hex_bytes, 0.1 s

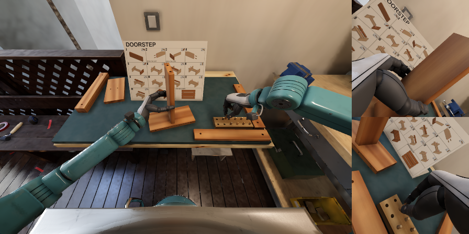R 226 394 327, 0 100 1, -42 -1 91, 0, tips 15 38 124, 16 56 126, 6 44 64. L -29 344 363, 97 0 26, 26 0 -97, 68, tips 16 -5 125, 21 -88 126, 4 -89 125. Base. Head 0 52. Camera 509, 0 78 62, 100 0 0

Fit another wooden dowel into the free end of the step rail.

87F8686FD800800800FFF80080080080080080080080080080080080080080080070D800800800800800800800800800800800800800800
